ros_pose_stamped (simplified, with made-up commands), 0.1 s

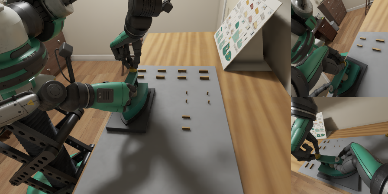R 446 -46 121, 0 82 -58, 100 0 1, 13, tips 15 27 124, 15 64 125, 7 45 63, -10 43 56, -22 42 51. L 445 59 149, 1 0 -100, 82 -57 1, 7, tips 21 -37 123, 23 -58 124, 6 -60 124, -10 -43 56, -22 -42 51. Base. Camera 615 -492 442, -19 78 -60, 98 18 -9
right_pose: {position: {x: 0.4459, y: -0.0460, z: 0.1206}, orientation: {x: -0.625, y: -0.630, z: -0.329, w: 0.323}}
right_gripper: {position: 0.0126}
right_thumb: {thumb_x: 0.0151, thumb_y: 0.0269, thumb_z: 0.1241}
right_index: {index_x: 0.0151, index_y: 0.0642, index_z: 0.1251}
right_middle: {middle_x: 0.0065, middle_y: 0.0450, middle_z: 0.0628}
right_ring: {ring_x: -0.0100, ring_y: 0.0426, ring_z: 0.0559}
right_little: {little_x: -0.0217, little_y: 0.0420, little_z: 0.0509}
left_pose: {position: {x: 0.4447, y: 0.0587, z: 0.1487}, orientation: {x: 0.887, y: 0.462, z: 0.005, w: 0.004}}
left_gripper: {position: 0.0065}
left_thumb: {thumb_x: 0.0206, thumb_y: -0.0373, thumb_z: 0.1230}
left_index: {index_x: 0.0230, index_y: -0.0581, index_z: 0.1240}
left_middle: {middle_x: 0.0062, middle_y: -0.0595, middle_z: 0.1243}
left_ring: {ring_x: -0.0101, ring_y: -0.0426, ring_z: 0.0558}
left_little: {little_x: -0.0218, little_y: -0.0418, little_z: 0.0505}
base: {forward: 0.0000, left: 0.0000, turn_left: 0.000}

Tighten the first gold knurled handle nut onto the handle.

right_pose: {position: {x: 0.4471, y: -0.0461, z: 0.1204}, orientation: {x: -0.625, y: -0.630, z: -0.328, w: 0.323}}
right_gripper: {position: 0.0000}
right_thumb: {thumb_x: 0.0163, thumb_y: 0.0468, thumb_z: 0.1181}
right_index: {index_x: 0.0181, index_y: 0.0468, index_z: 0.1192}
right_middle: {middle_x: 0.0065, middle_y: 0.0451, middle_z: 0.0628}
right_ring: {ring_x: -0.0105, ring_y: 0.0421, ring_z: 0.0564}
right_little: {little_x: -0.0213, little_y: 0.0420, little_z: 0.0508}
left_pose: {position: {x: 0.4470, y: 0.0593, z: 0.1434}, orientation: {x: 0.888, y: 0.459, z: 0.003, w: 0.004}}
left_gripper: {position: 0.0002}
left_thumb: {thumb_x: 0.0171, thumb_y: -0.0508, thumb_z: 0.1180}
left_index: {index_x: 0.0222, index_y: -0.0520, index_z: 0.1222}
left_middle: {middle_x: 0.0063, middle_y: -0.0545, middle_z: 0.1218}
left_ring: {ring_x: -0.0102, ring_y: -0.0427, ring_z: 0.0557}
left_little: {little_x: -0.0213, little_y: -0.0415, little_z: 0.0511}
base: {forward: 0.0001, left: 0.0000, turn_left: 0.000}
